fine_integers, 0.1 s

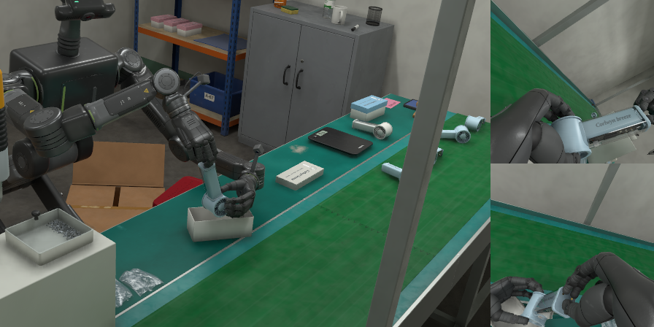R 638 -19 266, 8 30 -95, 96 -28 -1, 5, tips 14 35 124, 23 54 124, 6 56 124, -10 40 66, -21 39 60. L 653 43 145, -27 -96 13, -96 28 6, 49, tips 3 -16 123, 17 -79 125, 4 -81 125, -13 -83 122, -29 -75 109. Camera 1546 -1152 965, -51 74 -43, 79 61 10
63751,-1852,26623,-23374,-17466,-3623,502,1371,3537,12371,2286,5443,12408,635,5635,12414,-972,4045,6589,-2140,3921,5962,65293,4336,14482,9572,-11867,10071,4870,255,-1637,12263,1730,-7921,12513,390,-8092,12540,-1251,-8281,12176,-2926,-7543,10916

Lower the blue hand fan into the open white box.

63612,-1570,25636,-23357,-17498,-3423,1436,1586,3278,12570,2487,6399,12709,707,6011,12661,-982,4074,6572,-2096,3939,5880,65017,3612,16176,9180,-11907,10207,3408,1955,-6784,10202,1917,-4906,11723,484,-6239,12043,-1212,-7479,12086,-2736,-7389,10915
